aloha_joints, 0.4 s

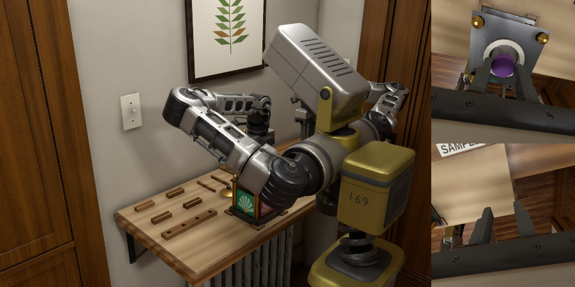R joints 126 82 -111 126 -77 99 -133, 320 -330 183, 0 0 -100, -5 -100 0, 33. L joints 116 12 -99 111 -67 78 -88, 310 -21 177, 0 0 -100, -5 -100 0, 35. Torso joints 418. Base. Camera -369 841 702, 66 -66 -37, -71 -70 -2
[2.024, 0.202, -1.731, 1.943, -1.172, 1.360, -1.535, 0.32, 2.205, 1.429, -1.939, 2.198, -1.343, 1.728, -2.318, 0.30, 0.418, 0.000, 0.000, 0.000]

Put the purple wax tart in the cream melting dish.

[2.018, 0.200, -1.736, 1.939, -1.181, 1.355, -1.537, 0.31, 2.205, 1.430, -1.939, 2.197, -1.343, 1.728, -2.318, 0.30, 0.418, 0.000, 0.000, 0.000]
